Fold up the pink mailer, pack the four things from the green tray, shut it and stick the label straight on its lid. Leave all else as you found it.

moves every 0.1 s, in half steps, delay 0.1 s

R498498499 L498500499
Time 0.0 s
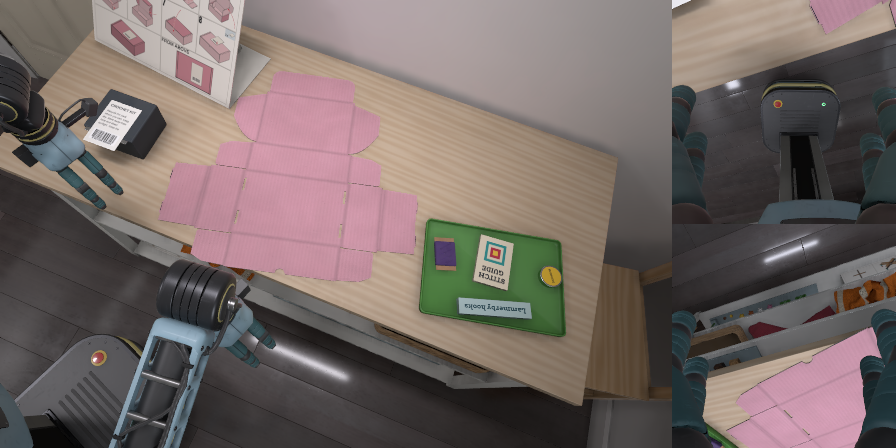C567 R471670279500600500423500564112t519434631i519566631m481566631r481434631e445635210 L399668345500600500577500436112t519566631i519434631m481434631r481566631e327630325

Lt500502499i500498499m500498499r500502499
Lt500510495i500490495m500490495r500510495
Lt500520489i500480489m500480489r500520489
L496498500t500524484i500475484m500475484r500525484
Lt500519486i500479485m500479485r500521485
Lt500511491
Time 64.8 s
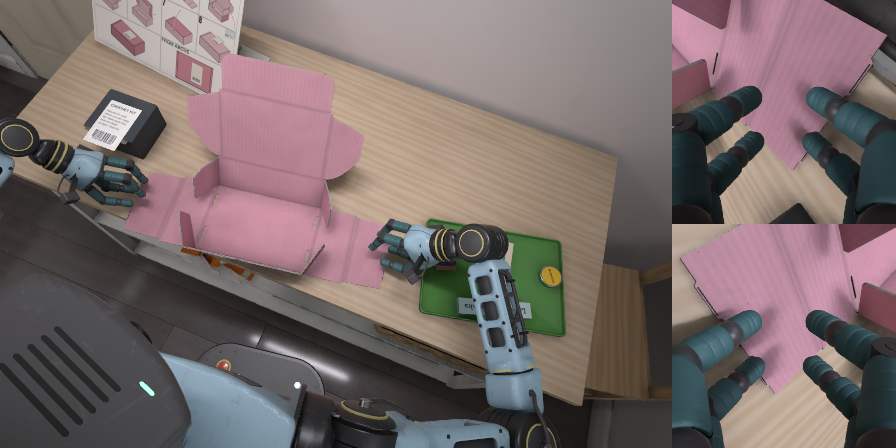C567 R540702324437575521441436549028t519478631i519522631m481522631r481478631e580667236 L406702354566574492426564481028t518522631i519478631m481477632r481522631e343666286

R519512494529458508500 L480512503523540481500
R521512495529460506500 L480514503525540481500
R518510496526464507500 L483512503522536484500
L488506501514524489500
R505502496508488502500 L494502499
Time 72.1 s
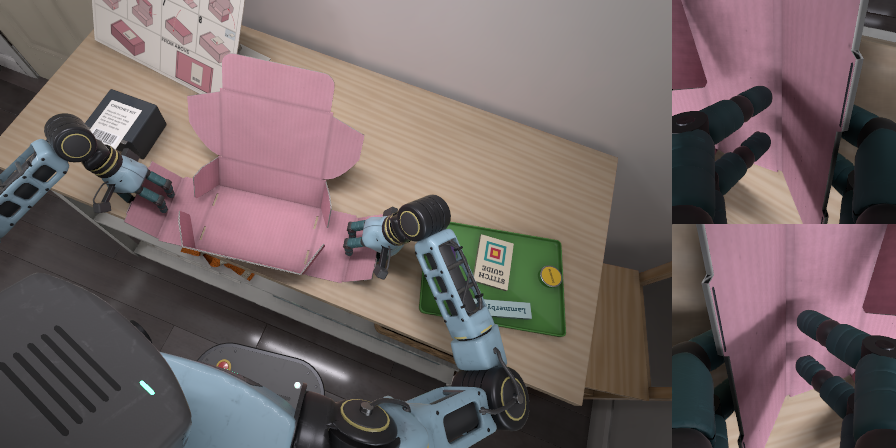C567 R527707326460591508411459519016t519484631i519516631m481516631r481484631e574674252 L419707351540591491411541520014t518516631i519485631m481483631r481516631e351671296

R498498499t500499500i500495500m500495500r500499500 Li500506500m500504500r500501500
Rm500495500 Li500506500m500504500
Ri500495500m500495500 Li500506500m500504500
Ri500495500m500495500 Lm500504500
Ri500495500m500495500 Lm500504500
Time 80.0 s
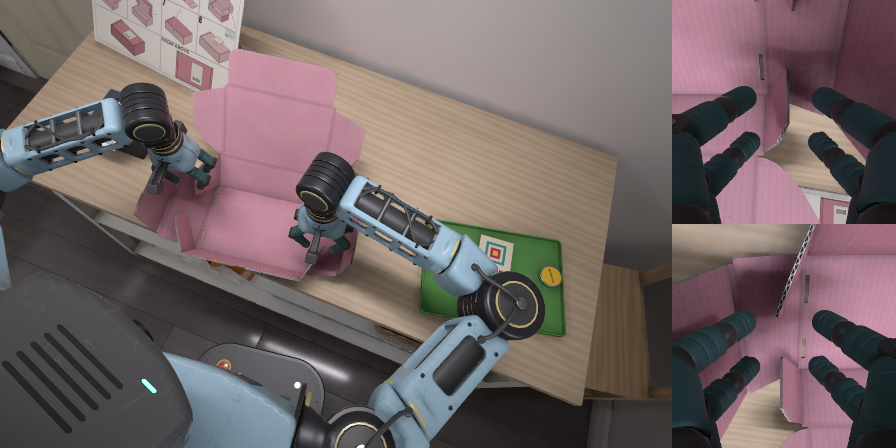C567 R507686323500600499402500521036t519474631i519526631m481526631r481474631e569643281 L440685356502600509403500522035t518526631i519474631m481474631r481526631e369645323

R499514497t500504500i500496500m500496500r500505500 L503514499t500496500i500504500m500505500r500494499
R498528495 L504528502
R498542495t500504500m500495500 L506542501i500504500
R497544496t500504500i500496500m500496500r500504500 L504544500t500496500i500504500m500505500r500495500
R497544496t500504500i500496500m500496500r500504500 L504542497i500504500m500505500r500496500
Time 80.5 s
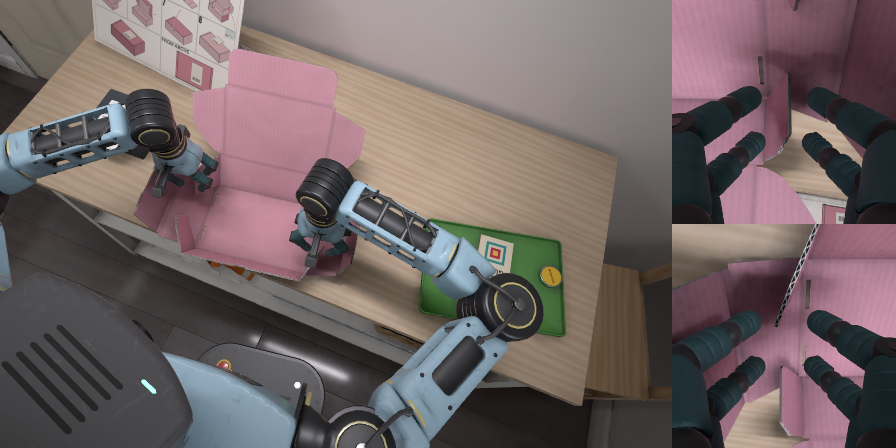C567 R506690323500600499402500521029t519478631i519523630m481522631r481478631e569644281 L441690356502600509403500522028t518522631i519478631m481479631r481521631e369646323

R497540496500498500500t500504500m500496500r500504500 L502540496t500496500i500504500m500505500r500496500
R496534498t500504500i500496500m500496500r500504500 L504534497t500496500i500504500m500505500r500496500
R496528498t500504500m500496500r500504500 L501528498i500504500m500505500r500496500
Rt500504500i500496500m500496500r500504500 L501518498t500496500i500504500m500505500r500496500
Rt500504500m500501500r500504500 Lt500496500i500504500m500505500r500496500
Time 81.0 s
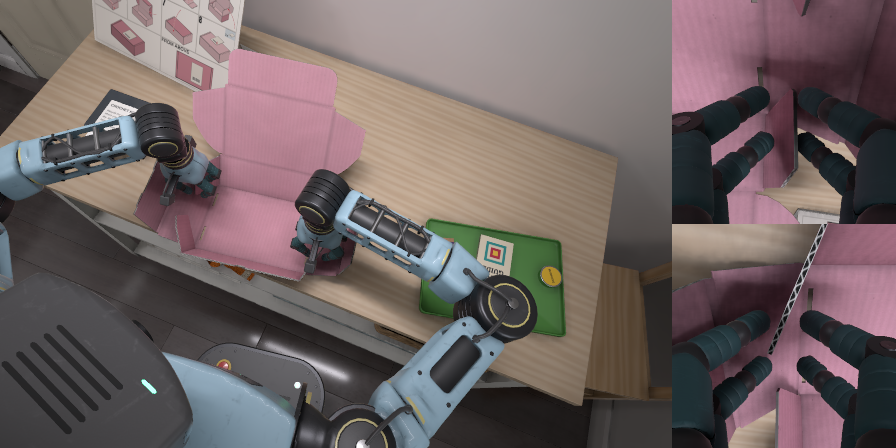C567 R506698323500600499402500520018t519484631i519518630m481517631r481484631e569648281 L441698356502600509403500522017t518516631i519483631m481486631r481516631e369649323

Rt500504500i500497500r500504500 Li500504500m500505500r500496500
R501500498t500504500i500497500r500504500 Lt500496500i500504500m500505500r500496500
Rt500504500i500497500r500504500 Lt500496500i500499500m500505500r500496500
Rt500504500i500497500r500499500 Lm500505500r500496500
Rt500504500i500497500 Lt500496500m500501500r500496500
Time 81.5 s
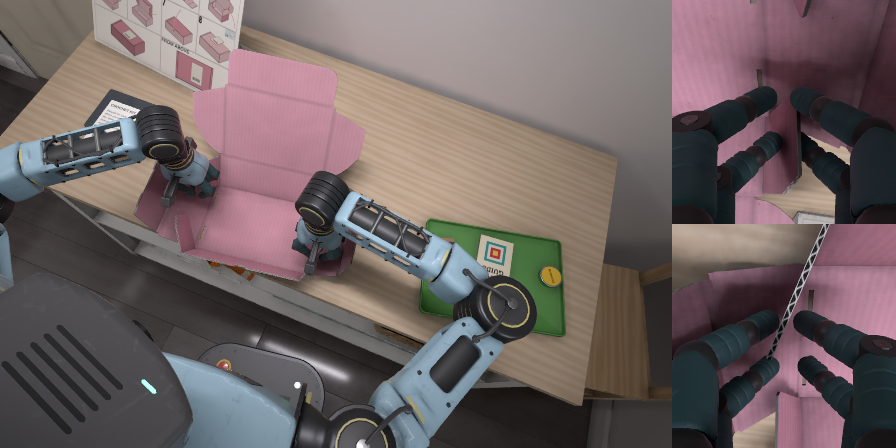C567 R506699323500600499402500520007t519490631i519514630m481518631r481489631e569648281 L441698356502600510403500522008t518511631i519487631m481492631r481511631e369650323

Rt500504500i500497500 Lt500496500m500500499r500501500
Rt500504500i500497500 Lt500496500m500500499
Rt500503498i500496498m500494498r500506498 Lt500495500
R497500501t500507496i500487494m500486495r500515494 L501500494t500497499i500505499m500508497r500494498
R496504507t500512493i500480490m500478491r500522490 L504502488t500493496i500513495m500517493r500485494
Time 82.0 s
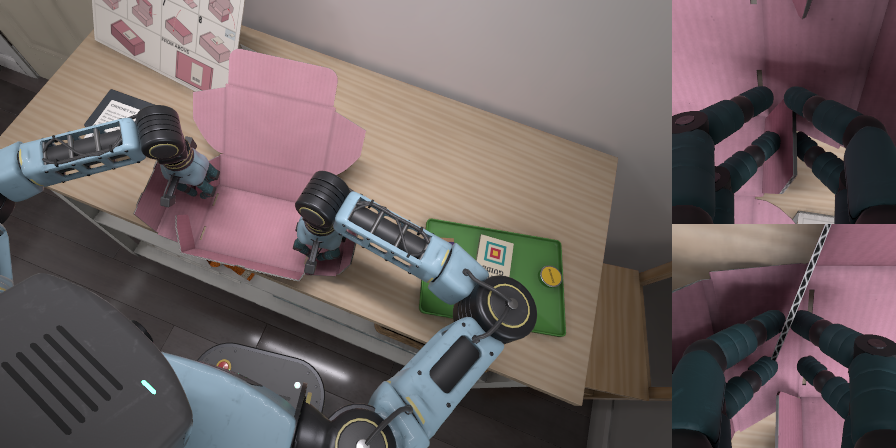C567 R506699323500600499402500520001t519494631i519511630m481516630r481489630e569648280 L441698356502600510403500523006t518507631i519485631m481490632r481511631e369650323

R494506512i500480490r500518491 L506506480t500488493i500521491m500524487r500478489
R492506516t500512494 L506508476t500488493i500518491m500524487r500480490
R491508518r500513493 L505510473
R489510517 L505512473
R489510517 L507512474i500513493m500522488r500481489
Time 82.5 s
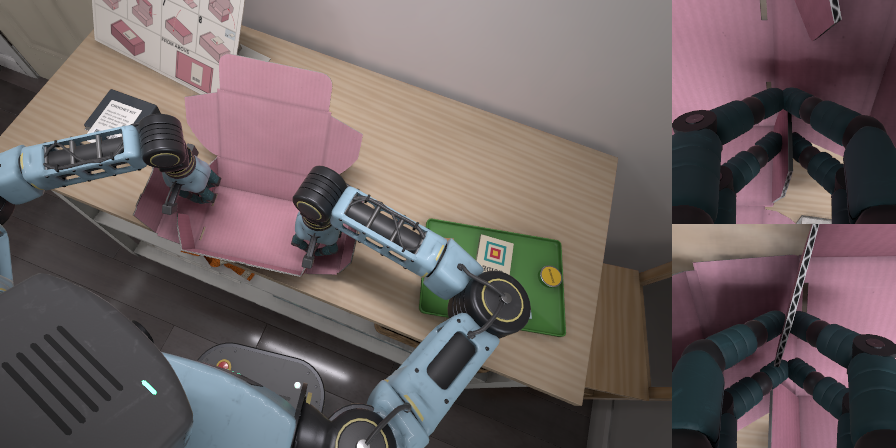C567 R505700326500600499402500521000t519495630i519509629m481508628r481497627e568649282 L443699352502599510403500522000t518504629i519494628m481493631r481507630e369650323

R489512517 L507514474
R491510513 L506512479
hold
L502504492
hold
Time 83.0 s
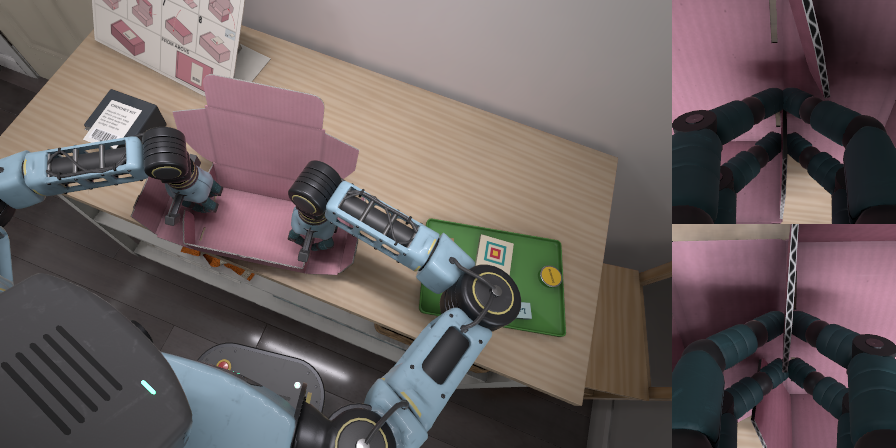C567 R503702329500600499402500520000t519495630i519509629m481508628r481497627e565650285 L444701349502599510403500522000t518504629i519494628m481493631r481506630e369651322

Lt500495498i500505498m500514494r500489495
Lt500502500i500495501m500504498r500498499
Rt500509496i500486494m500490496r500510495 Lt500503500i500495501
Rt500503499i500495498m500497499r500503499 Lt500502500m500505498r500497499
R501502498t500499500i500501500m500501500r500499500 Lt500499499i500501499m500508496r500493497
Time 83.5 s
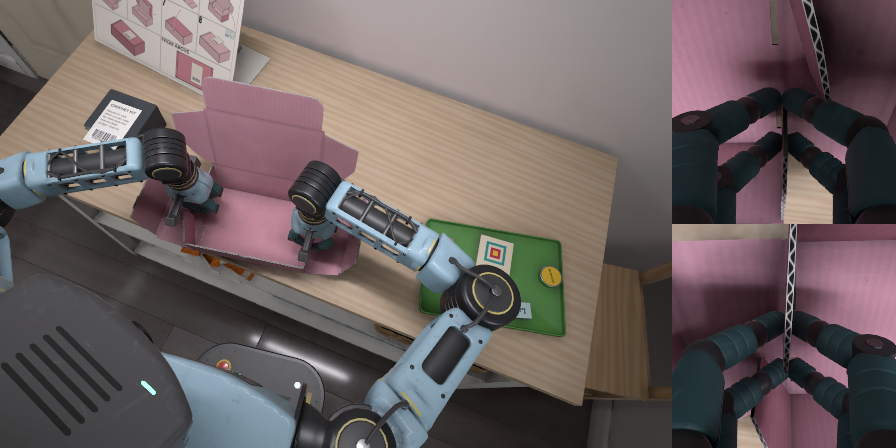C567 R503702329500600499402500520000t518495630i519509630m481509628r481497627e565650285 L444702348502599510403500522000t518506629i519490629m481493631r481508630e369652322

R502502496t500497500i500503500m500503500r500497500 Lt500493497i500511495m500516492r500485493
R503500495t500495500i500505500m500505500r500495500 Lt500489495i500517492m500522488r500479489
R506498488t500479501i500519501m500518502r500481502
R511494483t500472501i500524501m500524503r500474503 Lt500497499i500505498m500513494r500488495
R519496485t500478501i500519501m500519502r500476503 Lt500503502i500495502m500504499r500497499
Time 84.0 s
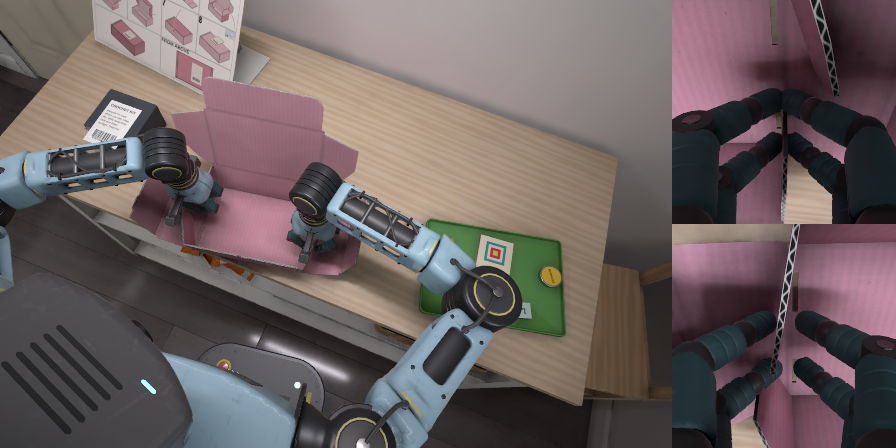C567 R503702328500600499402500520020t518482631i519519631m481518629r481487629e566650284 L444702348502600510403500522000t518504628i519493628m481494630r481507630e369652322

R522500493 Lt500503502
R521504506r500492500 Lt500503501
R516504517r500496500 Lt500499499i500502499m500508496r500493497
R511504522m500501500 Lt500493496i500511495m500516492r500485493
R505502521e494494508 Lt500488494i500517491m500522487r500479488
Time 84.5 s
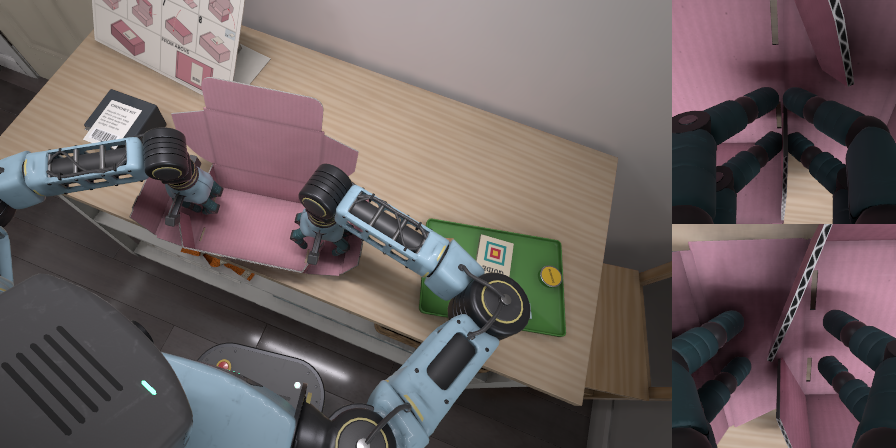C567 R507702328500600499402500520051t518466631i519534631m481533631r481467631e568650282 L444702348502600510403500522000t518506629i519490629m481493631r481508630e369652322

R503502513 Lt500490495i500515493r500479489
Lt500497499i500505498m500513494r500488495
Lt500504502i500496502m500504499r500497499
Li500495502
Lm500504498
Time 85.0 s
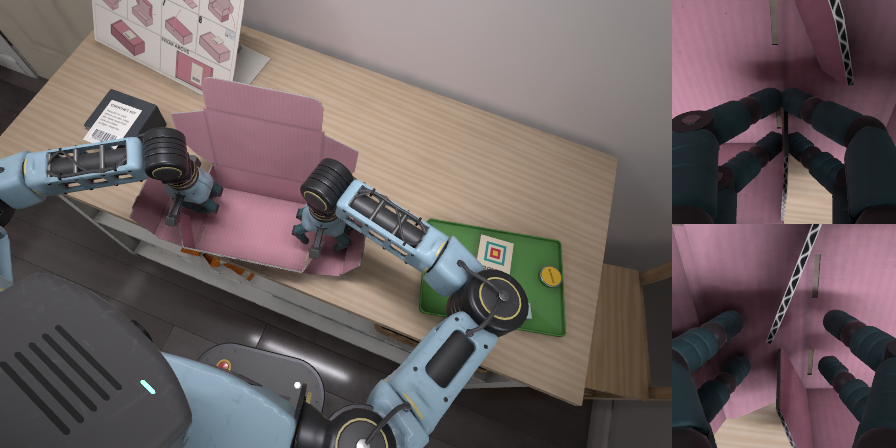C567 R508702331500600499402500520052t518466631i519534631m481534631r481467631e567649283 L444702348502600510403500522000t518506629i519491629m481493631r481508631e369651322

Lt500499499i500501499m500508496r500493497
R500500500t500505500i500495500m500495500r500505500 Lt500492497i500511495m500516492r500484493
R496500503500498500500 Lt500488494i500518491m500522488r500479488
R494500504500496500500t500505500i500495500r500505500
R492500503t500505500i500495500m500495500r500505500 Lt500497499i500505498m500513494r500488494
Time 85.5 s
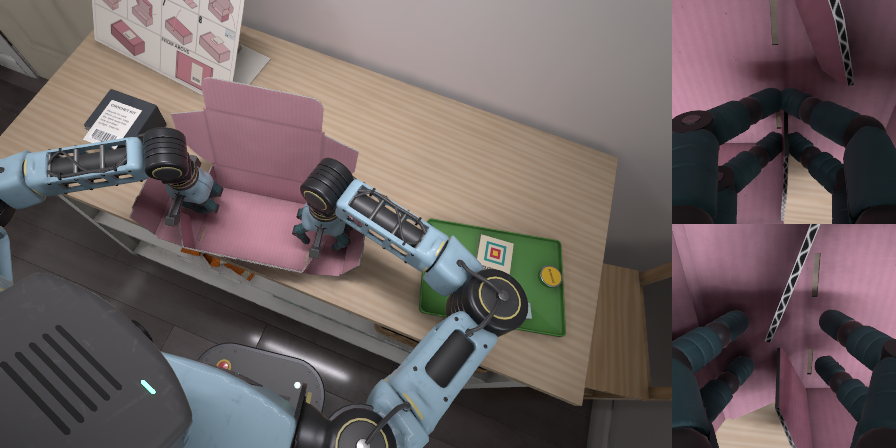C567 R508702331500600499402500520044t518470631i519530631m481530631r481470631e567649283 L444702348502600510403500522000t518504628i519492628m481494631r481507630e369651322

R492500503t500505500i500495500m500495500r500505500 Lt500504502i500496502m500504499r500497499
R490502502t500505500i500495500m500495500r500505500 Li500495502
R490502502t500505500i500495500m500495500r500505500 Lt500503501i500496501m500504498
R488502501t500505500i500495500m500495500r500505500 Lt500499499i500501499m500508496r500492497
R488502501t500505500i500495500m500495500r500505500 Lt500493496i500511495m500516491r500484492
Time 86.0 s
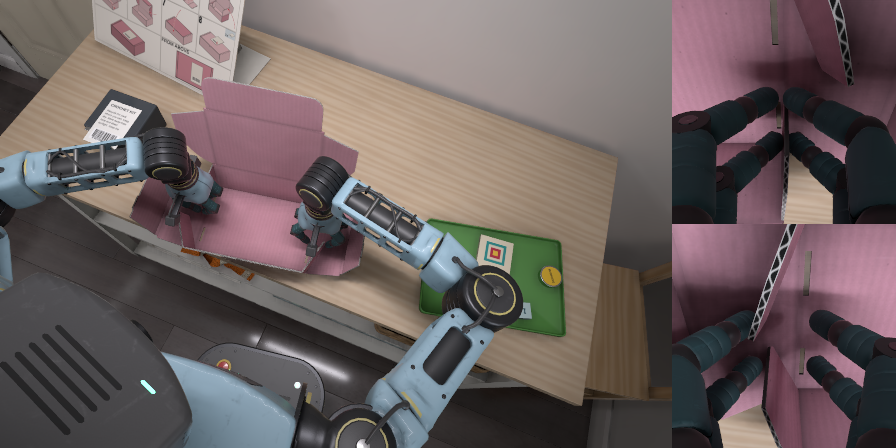C567 R506703332500600499402500519031t518477631i519524631m481524631r481476631e566649284 L444702348502600510403500522003t518507630i519488629m481493631r481509631e369651322

R488502501t500506500i500495500m500495500r500505500 Lt500488494i500518492m500521488r500478489
R488504501t500506500i500495500m500495500r500505500 Lt500490495m500521488r500479488
R488504501t500506500i500495500m500495500r500505500 Lt500497499i500505498m500513494r500487494
R489504499t500506500i500495500m500496500r500505500 Lt500504502i500495502m500504499r500497499
R489502499t500506500i500495500m500495500r500505500
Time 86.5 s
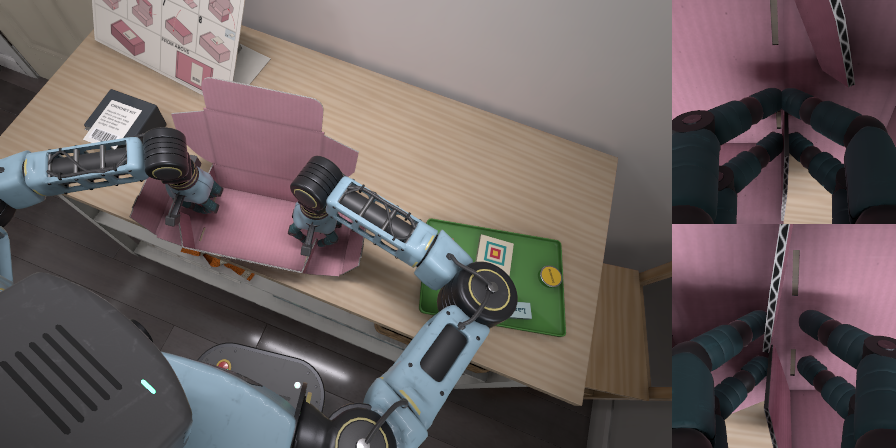C567 R503704332500600499402500519016t518485631i519517631m481517631r481483631e564650286 L444702348502600510403500522000t518504629i519492628m481494631r481508630e369651322

R491502500t500506500i500495500m500496500r500505500 Lt500503501i500496501m500504498
R491502500t500506500i500495500m500496500r500505500 Lt500499499i500501499m500508496r500492496
Rt500506500i500495500m500495500r500505500 Lt500492496i500511495m500516492r500484492
Rt500505500i500495500r500505500 Lt500488494i500517492m500521488r500478488
Rt500501500i500495500m500495500r500505500 Lm500521488
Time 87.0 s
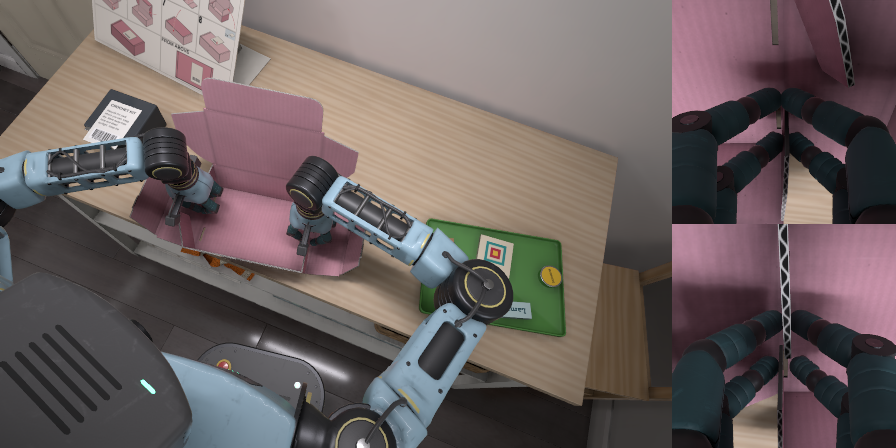C567 R502704333500600499402500519001t518493632i519510631m481511631r481489631e563650287 L444702348502600510403500522000t518504628i519492628m481494631r481508630e369651322

Ri500500499m500495500r500505500 Lt500497499i500505498m500513494r500487494
Rt500500499i500500499r500501500 Lt500504502i500495502m500503499r500497499
Rt500506498i500494498m500497499r500505498
Rt500510496i500486495m500490495r500512494 Lm500504498
Rt500514493i500479490m500483490r500519489 Lt500499499i500502499m500508496r500492496
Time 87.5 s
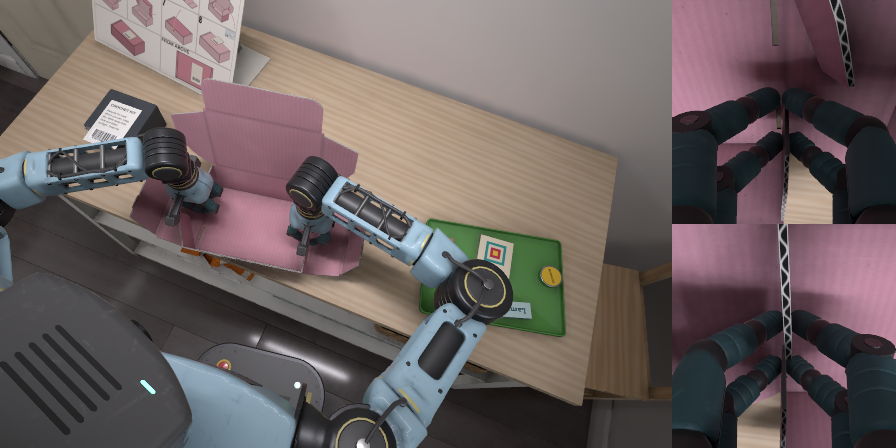C567 R502704333500600499402500519000t518494631i519510631m481508631r481492632e563650287 L444702348502600510403500522001t518507630i519489629m481493631r481509631e369651322

R501500498t500514493i500479489m500482490r500520489 Lt500492496i500511495m500516492r500484492
Rr500519490 Lt500488494i500518491m500521488r500478488
Rr500518490 Lm500521488
Lt500497499i500505498m500513494r500487494
Lt500504502i500495502m500503499r500496499
hold
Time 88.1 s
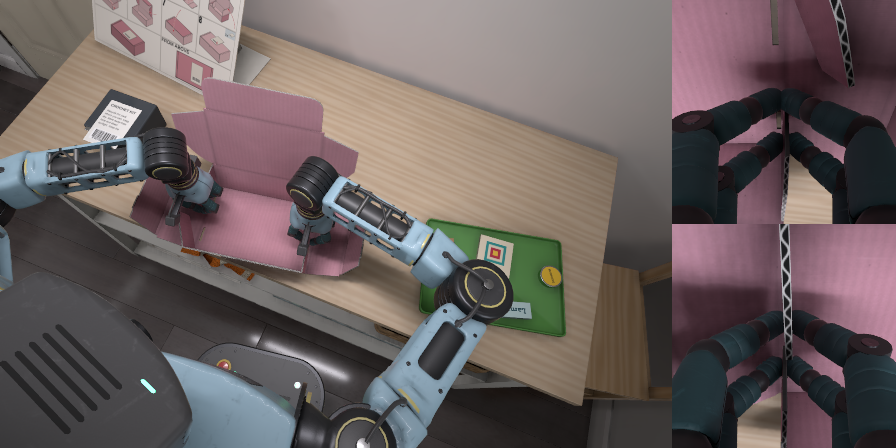C567 R502704333500600499402500519000t518495631i519509631m481507631r481493631e563650287 L444702348502600510403500522000t518504628i519492628m481494631r481508630e369651322

Lm500504498
Lm500504498r500496498
Lt500505501i500495501m500498499r500501499
Lt500515501i500489501m500487500r500512500
Lt500520501i500484501m500480500r500518500
Lt500517500m500481500r500517500
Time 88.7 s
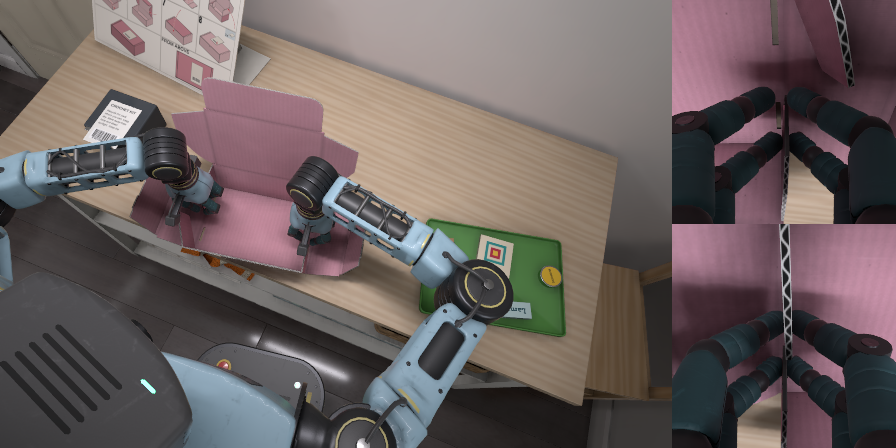C567 R502704333500600499402500519000t518495631i519509631m481507631r481493631e563650287 L444702348502600510403500522011t518512631i519485630m481491631r481511631e369651322

Lt500509500m500488500
hold
Li500499500
L501494498
L503466499497498501500
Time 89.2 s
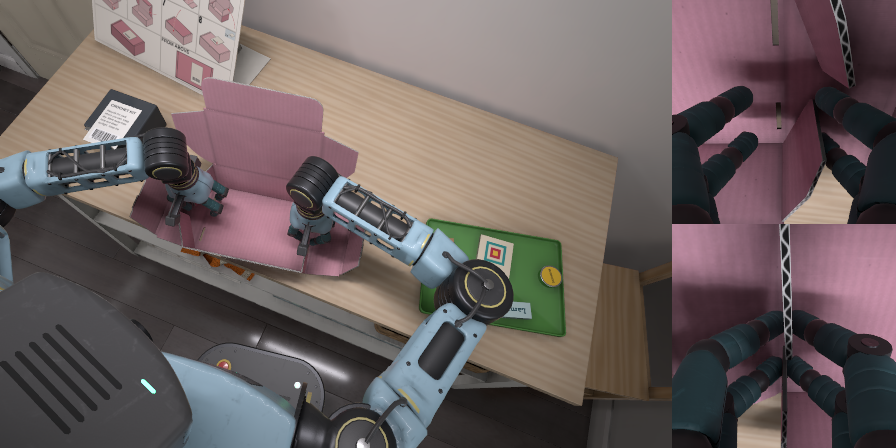C567 R502704333500600499402500519000t518495631i519509631m481507631r481493631e563650287 L444702348502600509403500522040t518528631i519472631m481473631r481527631e369651322

L505436498493498501500
L505410498490498502500
L504400497487498503500
L490398497488498501500
L471404496487498498500
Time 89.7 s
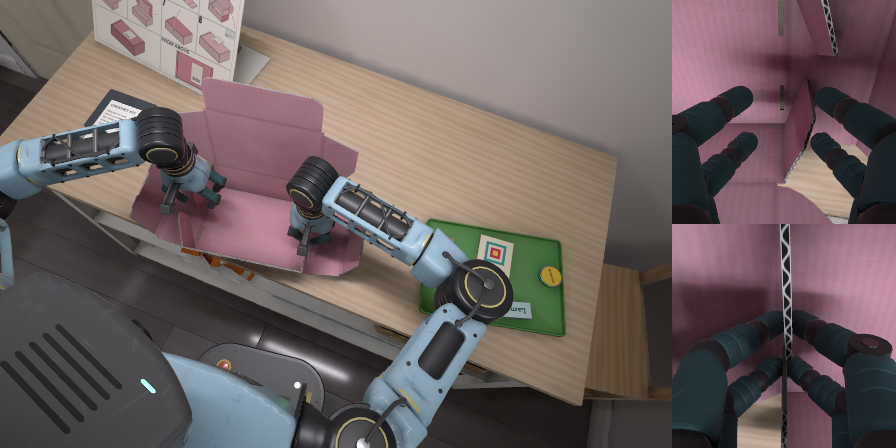C567 R502704333500600499402500519000t518495631i519509631m481507631r481493631e563650287 L444690348502600505402500521040t518528631i519472631m481473631r481528631e371647324

L434428493489498490500
L397458490492498485500
L370482490493500478500e376494409
L361498490493500474500e374490390
L373508493492500467500
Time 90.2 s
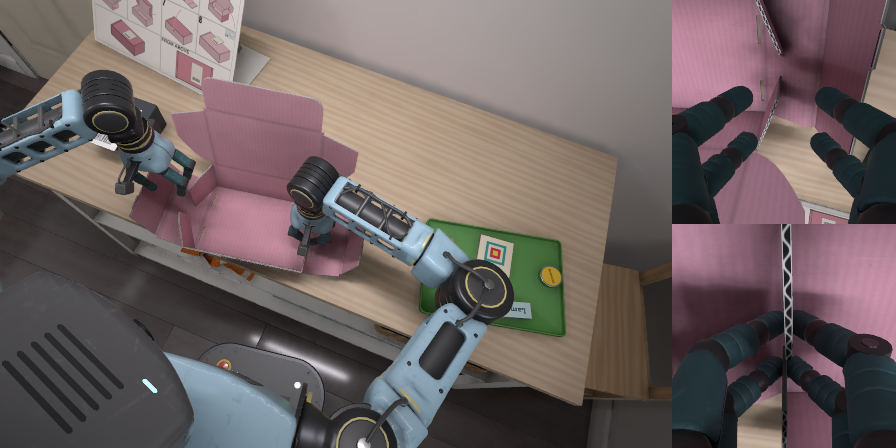C567 R502704333500600499402500519000t518495631i519509631m481507631r481493631e563650287 L431676347509600498402509520040t518528631i519472631m481473631r481528631e360643317

L387516496491500460500
L402520499490500454500
L410520501492500455500
Rt500512494m500482490 L436514501494498468500
hold
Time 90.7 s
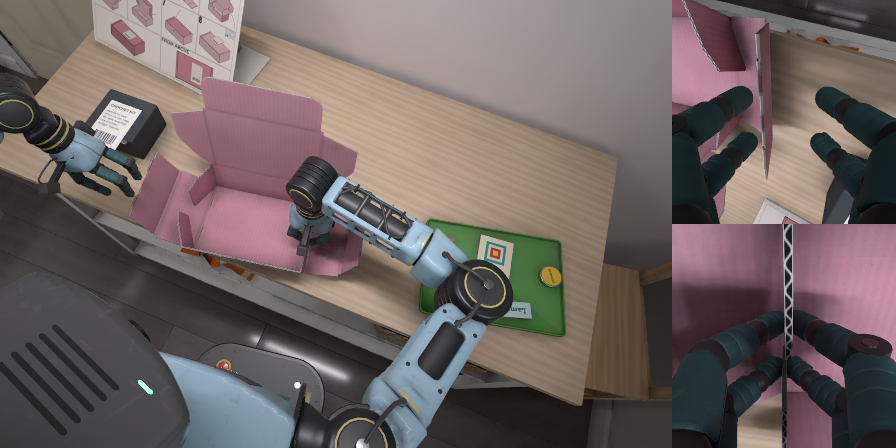C567 R502704333500600499402500519000t518495631i519509631m481507631r481493631e563650287 L409679346536593492409537519040t518528631i519472631m481473631r481528631e340640293

L489502499
hold
hold
hold
L496520494497502487500t500511500i500489500m500488500r500511500
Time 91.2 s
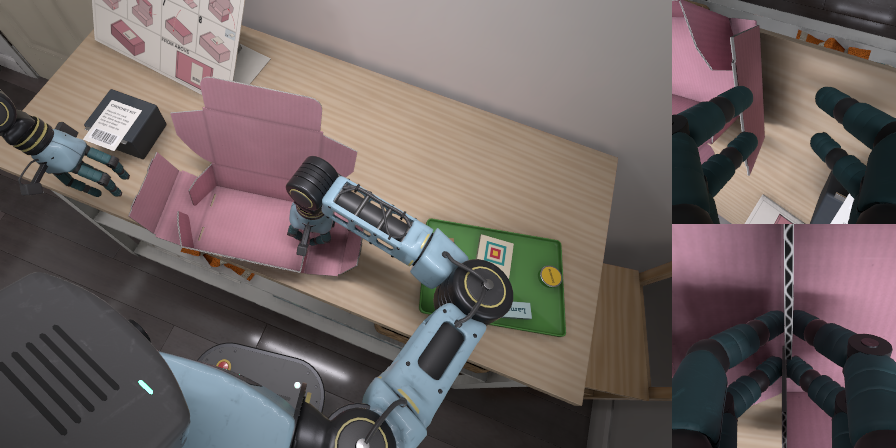C567 R502704333500600499402500519000t518495631i519509631m481507630r481493631e563650287 L404680347543590491412544517040t518528631i519472631m481473631r481528631e338639288

L494540490494502472500
L491558486493502461500m500490500
L493560487492500455500r500505500
L500556491492500455500
L508552493492500455500
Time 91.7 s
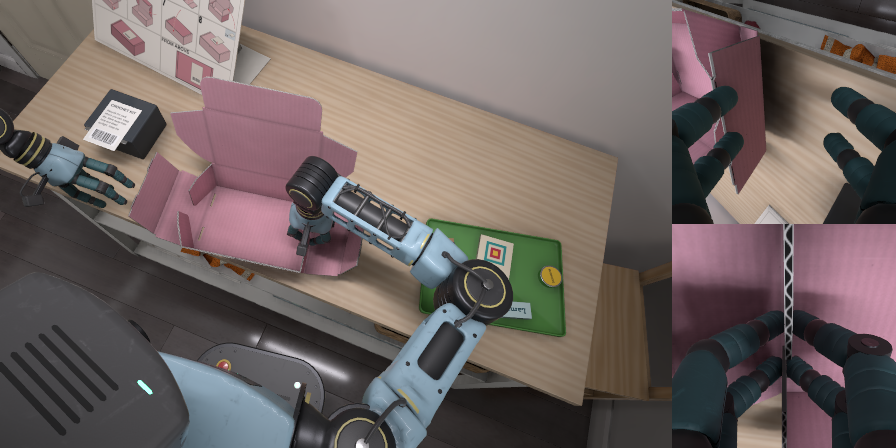C567 R502704333500600499402500519000t518495631i519509631m481507630r481493631e563650287 L403689345561578487424563516061t518539631i519462631m481462631r481538631e336638284

L514550494492500455500
L519546494492498455500
L528534494493498461500
L539518491495498470500
L554496487497500480500
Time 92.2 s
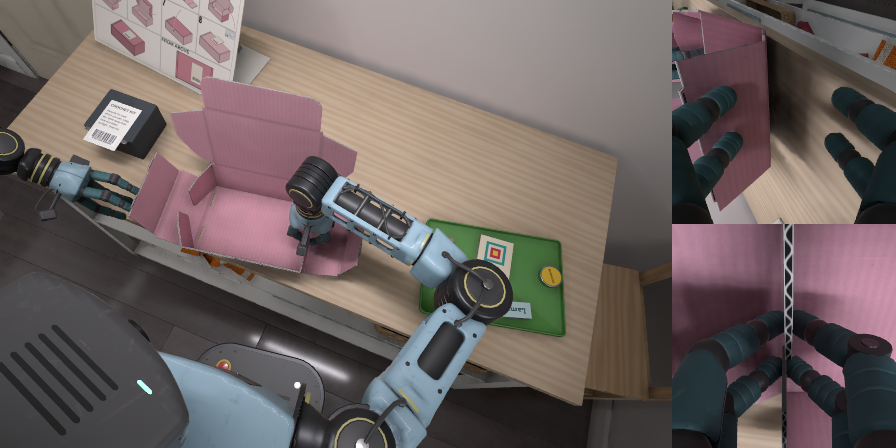C567 R502704333500600499402500519000t518495631i519509631m481507630r481493631e563650287 L407698344582555483446584512061t518539631i519461631m481461631r481539631e337641285

L566480485498500490500
L574472482
L579470482
L580474480
L582476481
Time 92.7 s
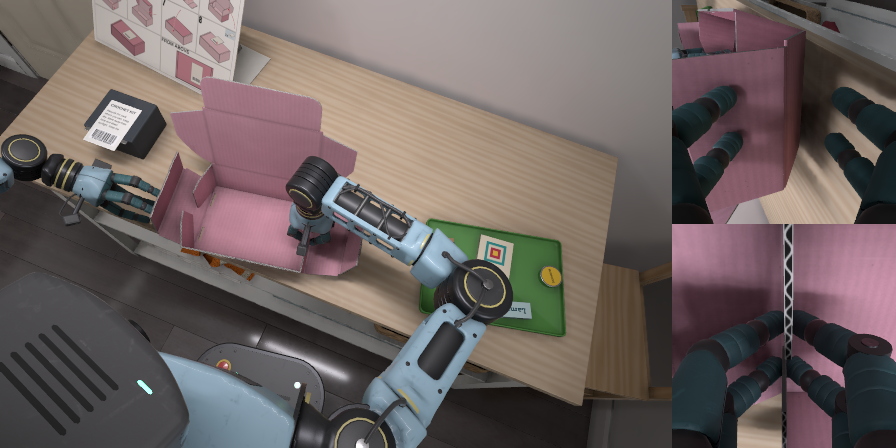C567 R502704333500600499402500519000t518495631i519509631m481507630r481493631e563650287 L421694341585550482451587510061t518539631i519461631m481461631r481539631e338643288

L582484481m500499500
L579490482
L556496486
L531498491
L512498495
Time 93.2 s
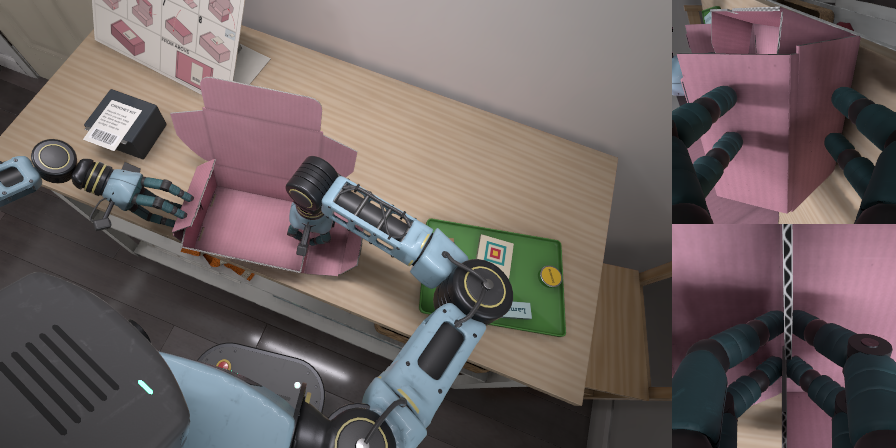C567 R502704333500600499402500519000t518495631i519509631m481507630r481493631e563650287 L436692338585550482451587511061t518539631i519461631m481461631r481539631e340646292

hold
hold
hold
R501504498503500499500 L505498498501500503500
R500508496507500499500 L510498498502500505500
R500514496510500498500 L513498496501500507500
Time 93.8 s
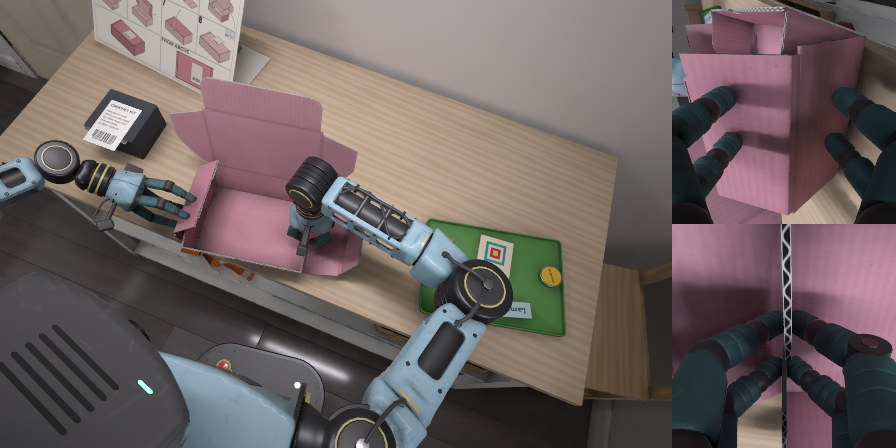C567 R502704333500600500402500519000t518495631i519509631m481507630r481493631e563650287 L436692338585550482451587511061t518539631i519461631m481461631r481539631e340646292

R500516496510500498500 L515498497501500507500
R500520496510500498500 L516498495501500507500
R501522494510500498500 L515498497503500508500
R501526494510500498500 L515498497503500508500
R501528494508500497500 L515498497503498508500
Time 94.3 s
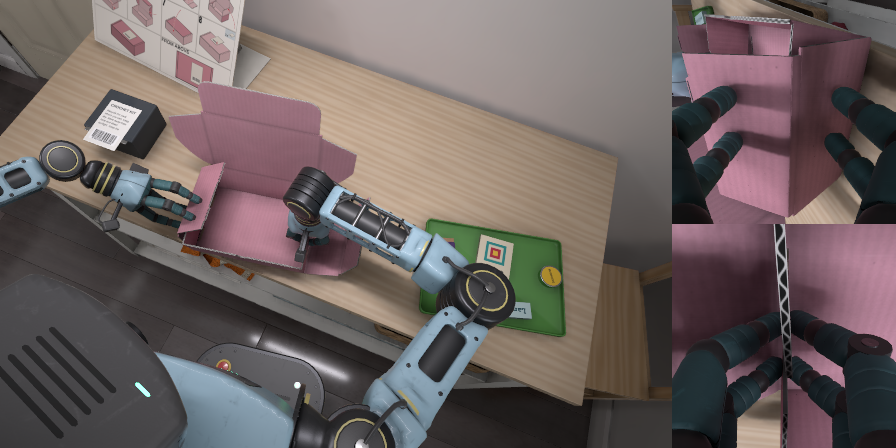C567 R501706333501600508402500519000t517495631i519508631m481507630r481494630e564650286 L439692338582554483447584511061t518539631i519461631m481461631r481539631e341647294

R503526495505500498500t501513493m500483491
L508498497
hold
R505520494
hold
hold
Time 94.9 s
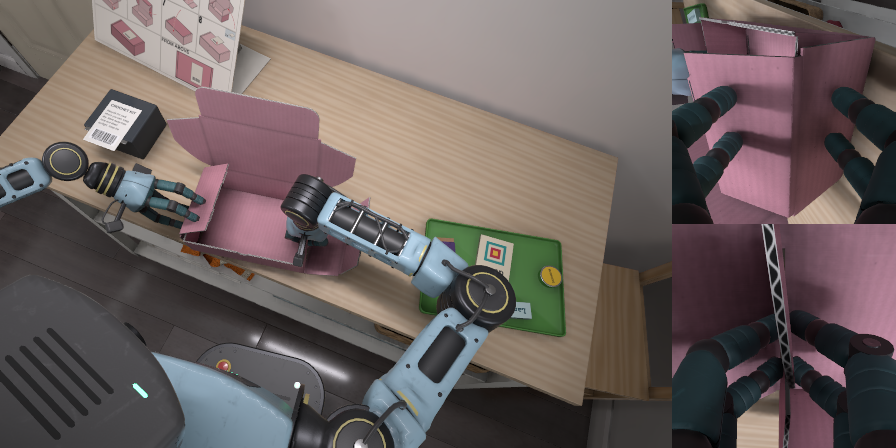C567 R501707333502599512402499519000t517496630i519509631m481507630r481494630e564651285 L440692337581557484444582512061t518539631i519461631m481461631r481539631e341647295

hold
hold
L506498501
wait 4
L511502497502502514500
L519504494505502530500e515494528
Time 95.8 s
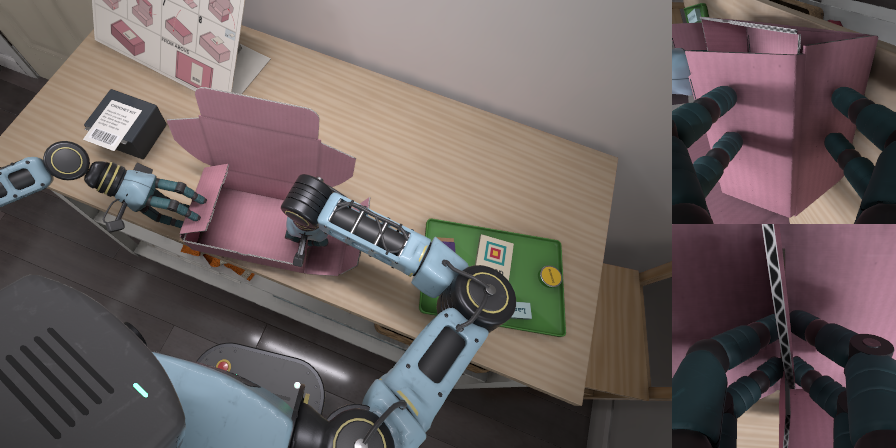C567 R501707333502599512402499519000t517496630i519509631m481507630r481494630e565651285 L441691337581557484444582512061t518539631i519461631m481461631r481539631e342647295

L524504492508502542500
L526504493509500548500
L523506494511500548500
L521508498511498548500
L519510498511498548500m500501500
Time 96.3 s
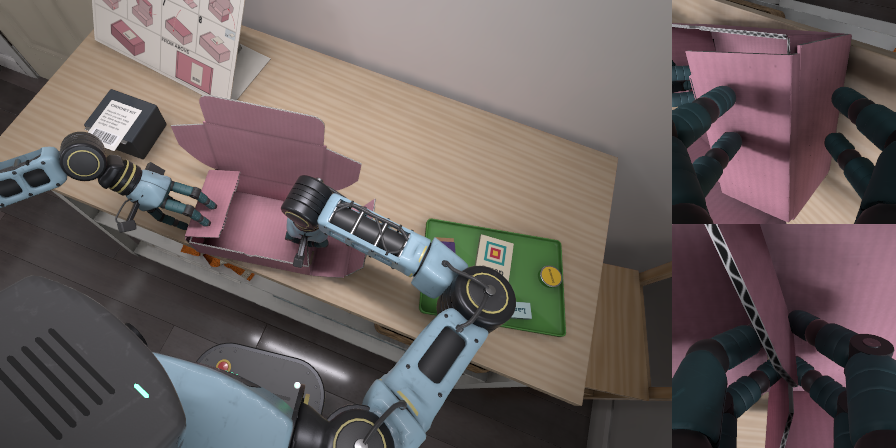C567 R501708332502599511402500519000t517496630i519509631m481508630r481494630e565652285 L444693336564576486426565516062t518539631i519460631m481460631r481539631e346646302

L515510497509498548500
L513512497509500548500
L513512497510500546500i500501501m500501501
L508510497508500533500
hold
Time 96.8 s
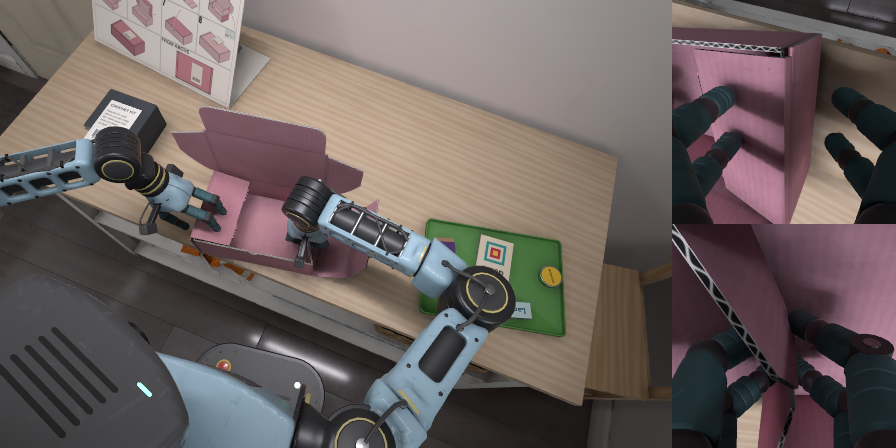C567 R501708332502599511402500519000t517496630i519509631m481508630r481494630e564652285 L446695336536593492409537519063t518539631i519460631m481460631r481539631e356646313

L503502499m500502500
L503502499501500503500i500501500
hold
hold
hold
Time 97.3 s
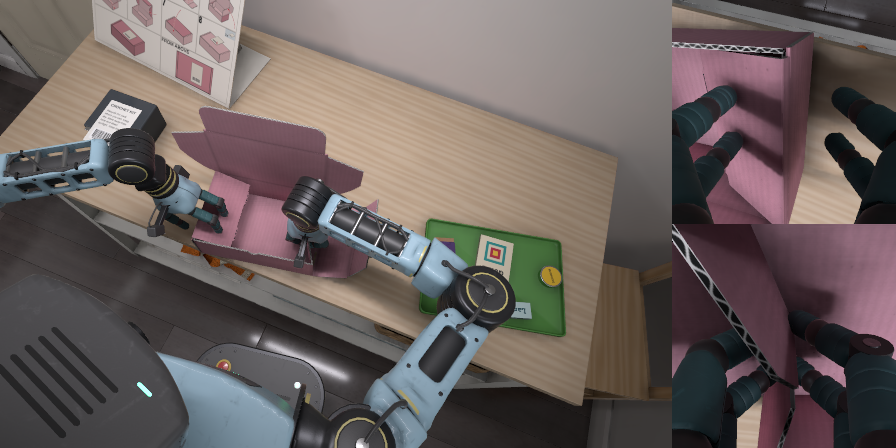C567 R501708332502599511402500519000t517496630i519509631m481508630r481494630e564652285 L447696336528596494406528520062t518539631i519461631m481461631r481539631e359646316

L522494493501500512500t500495500r500495500
L538490488504498522500m500499500
L537506490505498525500t500495500i500499500m500499500r500495500
L522526493505500521500t500495500r500495500
L504538497503500513500t500495500r500495500
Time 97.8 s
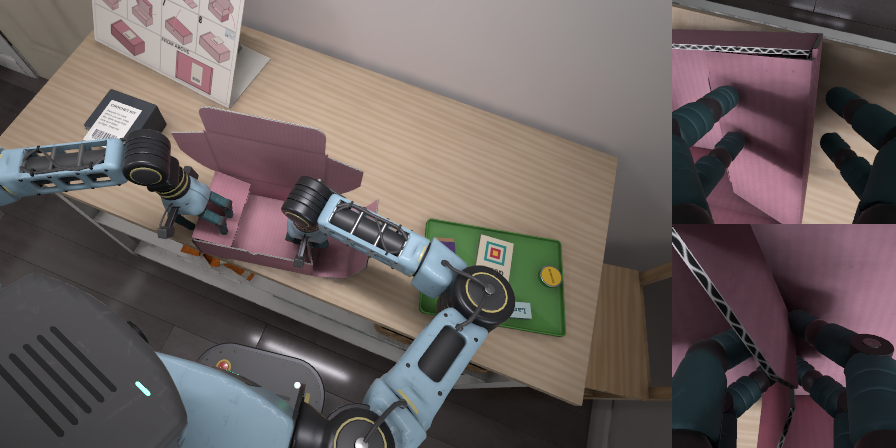C567 R501708332502599511402500519000t517496630i519509631m481508630r481494630e564652285 L450695335519598496404520519056t518535631i519462631m481463631r481535631e365645321

L495538497t500495500r500495500
L491530500t500495500r500495500
L491526500t500495500r500495500
L491520500t500495500r500495500
L491520500t500495500r500495500
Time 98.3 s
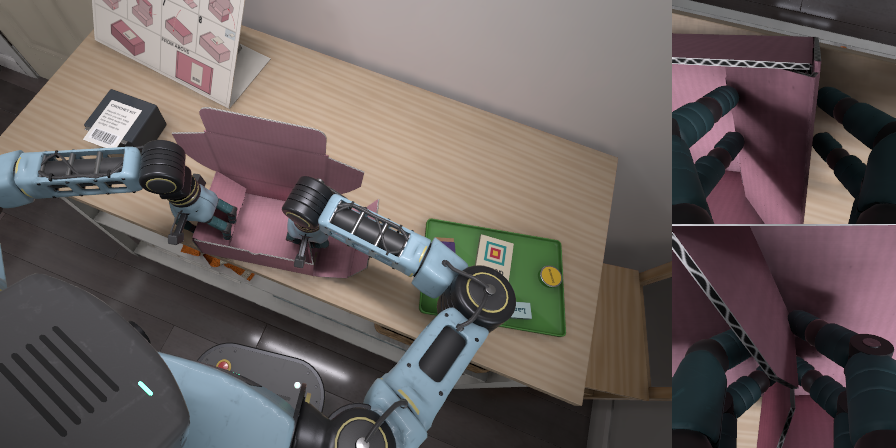C567 R501708332502599511402500519000t517496630i519509631m481508630r481494630e564652285 L450702335514599497403514520049t518527631i519462631m481462631r481529631e367647322

L491518500t500495500r500495500
L491516500t500495500r500495500
L491514500t500495500r500495500
L491512500t500495500r500495500
L493510501t500495500r500495500
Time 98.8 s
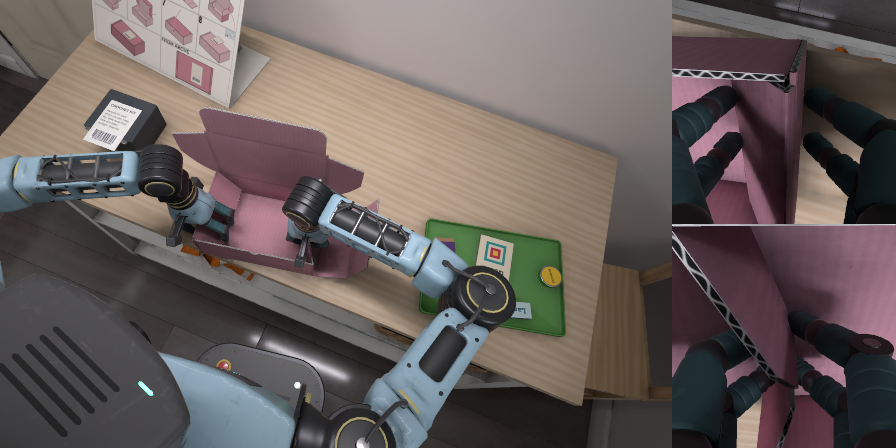C567 R501708332502599511402500519000t517496630i519509631m481508630r481494630e564652285 L448705335514599497403515520042t518520631i519462631m481462631r481522631e366648321

L493508501t500495500r500495500
L496508500t500495500r500495500
L498508499t500495500r500495500
L498510499t500495500r500495500
L501510498t501500500r500495500
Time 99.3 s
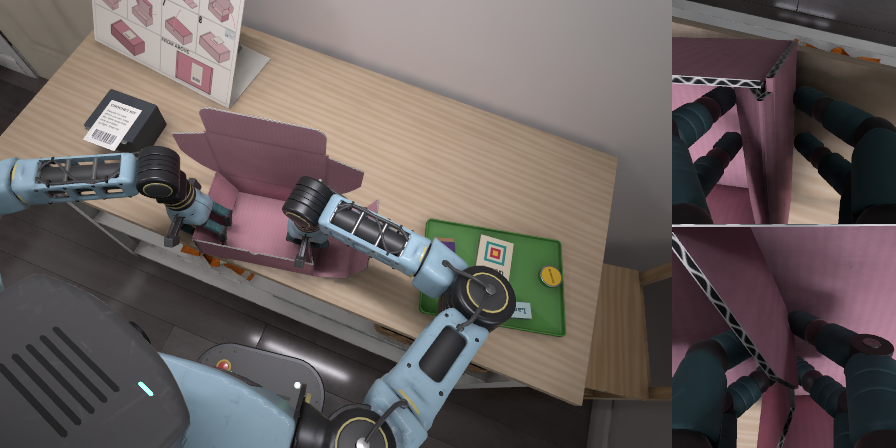C567 R501708332502599511402500519000t517496630i519509631m481508630r481494630e564652285 L446707336514599497403515520035t518513631i519461631m481461631r481515631e365649320

L501512498t500501500r500495500
L501512498t500499500i500501500m500501500r500499500
Lt500487495i500521497m500521497r500483492
Lt500475486i500540488m500540488r500468479
Lt500470479i500551477m500551477r500459466
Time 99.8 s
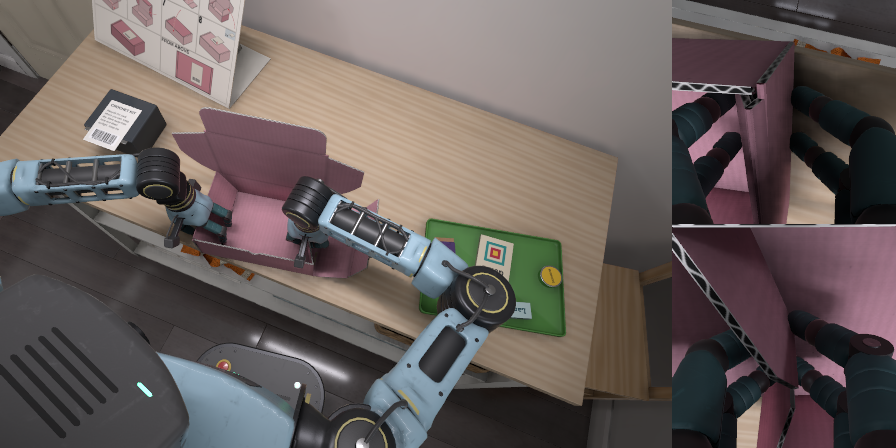C567 R501708332502599511402500519000t517496630i519509631m481508630r481494630e564652285 L446708336514599497403515520031t519510631i519463631m481463631r481510631e364649320

Ri500480491 Lt500475482i500543479m500543479r500465470
Ri501482491 Lt500484489i500531484m500530484r500474479
L508496497t500485490r500474480
R498504499495500502500t500507497i500491496m500491496r500510496
R502498501482500504500t500499500i500500499m500501500r500501500 Lt500485490i500531483r500474480
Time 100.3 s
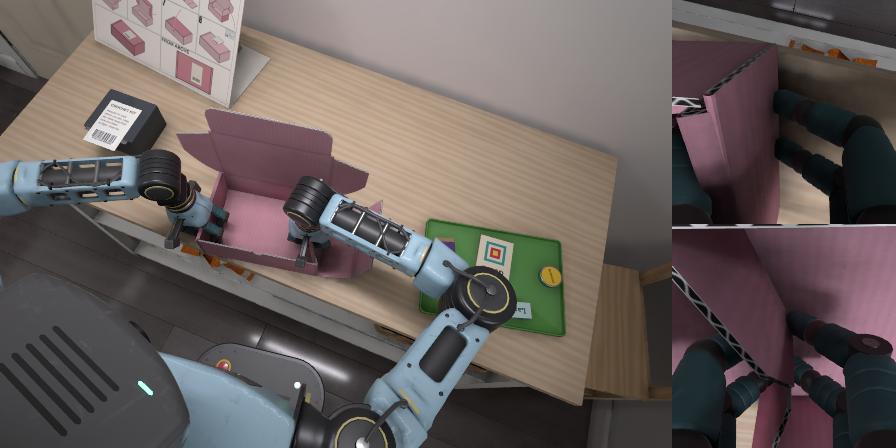C567 R502708332502599510402500519000t517494631i519508631m481507630r481493630e565652285 L446709336513599497403513519002t519499625i519480629m481480629r481499624e364650320

R504492500477500506500t500498500i500502500m500502500r500498500
R505488498t500496500i500504500m500504500r500496500
R508486497t501489499i500511500m500511500r500489500
R509488496t501478499i500520500m500523500r500477500 Lt500485491m500531483r500475481
R512490495498500499500t501477498i500516500m500518500r500475499
